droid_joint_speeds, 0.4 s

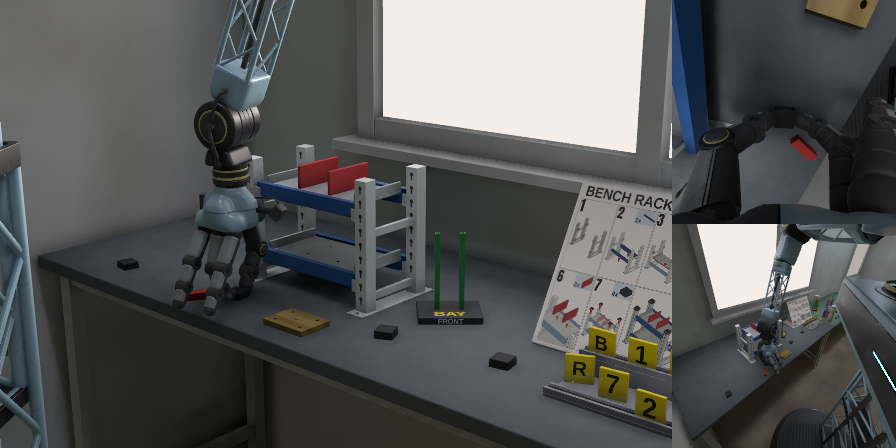R joints 59 83 19 109 54 -22 93, 426 -299 24, 2 -1 -100, -92 38 -2, 24, tips 0 -24 175, 30 110 169, 0 23 177, -30 113 167. Torso joints 782. Camera -1200 -755 604, 95 17 -27, 17 -99 -1

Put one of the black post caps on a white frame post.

[0.00, -0.09, 0.00, 0.08, 0.03, 0.01, 0.00, 0.94, 0.000, -0.006, 0.002, 0.000, -0.015, 0.009, 0.000, 0.007, 0.002, 0.000, -0.019, 0.010, 0.000]
